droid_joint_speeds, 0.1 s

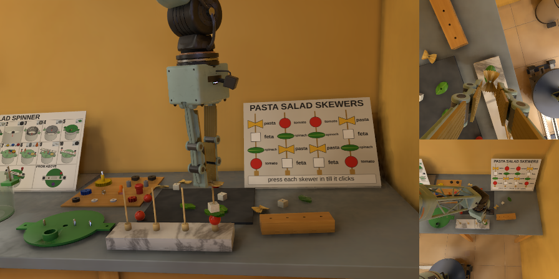R joints -16 30 111 0 39 74, 699 192 167, 0 0 -100, -85 -53 0, 30. Torso joints 155. Base. Camera 405 -496 404, 40 89 -21, 90 -42 -6

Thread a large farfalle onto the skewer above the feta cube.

[0.00, 0.09, 0.05, 0.00, -0.14, 0.00, 1.00, 0.000, 0.000, 0.000, 0.00]
